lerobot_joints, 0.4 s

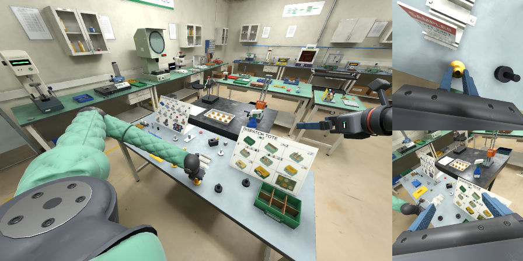R joints 50 29 -25 132 -121 89 17, 673 -60 526, 56 63 -54, 76 -65 4, 110. L joints 74 70 -111 131 -139 65 84, 543 337 51, 29 4 -95, 13 -99 0, 23. Torso joints 782. Base. Camera 134 54 758, 67 47 -57, 57 -82 0
{"right_j1.pos": 50.2, "right_j2.pos": 29.1, "right_j3.pos": -25.5, "right_j4.pos": 132.2, "right_j5.pos": -120.9, "right_j6.pos": 89.4, "right_j7.pos": 16.5, "right_grip.pos": 100, "left_j1.pos": 74.4, "left_j2.pos": 69.9, "left_j3.pos": -111.3, "left_j4.pos": 131.5, "left_j5.pos": -138.6, "left_j6.pos": 64.7, "left_j7.pos": 83.8, "left_grip.pos": 21, "t1.pos": 781.6, "forward.pos": 0.0, "left.pos": 0.0, "turn_left.pos": 0.0}

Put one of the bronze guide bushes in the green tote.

{"right_j1.pos": 50.2, "right_j2.pos": 29.1, "right_j3.pos": -25.5, "right_j4.pos": 132.2, "right_j5.pos": -120.9, "right_j6.pos": 89.4, "right_j7.pos": 16.5, "right_grip.pos": 100, "left_j1.pos": 75.5, "left_j2.pos": 70.4, "left_j3.pos": -111.0, "left_j4.pos": 132.4, "left_j5.pos": -137.4, "left_j6.pos": 65.6, "left_j7.pos": 83.4, "left_grip.pos": 0, "t1.pos": 781.5, "forward.pos": 0.0, "left.pos": 0.0, "turn_left.pos": 0.0}
